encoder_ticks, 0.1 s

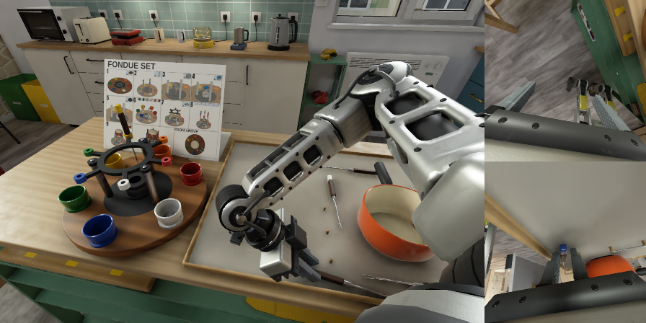R joints 93 45 -127 123 -84 99 31, 221 -286 22, -49 -51 -71, 73 -69 -1, 21. L joints 118 78 -95 121 -73 106 -135, 330 330 231, 0 0 -100, 0 -100 0, 110. Torso joints 385. Base. Head -34 37. Camera 112 -49 452, 66 -45 -61, -56 -83 0
3104,2565,609,3453,1091,3170,2398,21,3387,2941,971,3424,1214,3257,509,110,385,0,0,2048,1658,2472

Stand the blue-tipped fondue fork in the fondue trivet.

3104,2564,608,3455,1088,3170,2404,0,3387,2941,971,3424,1214,3257,509,110,385,0,0,2048,1658,2472
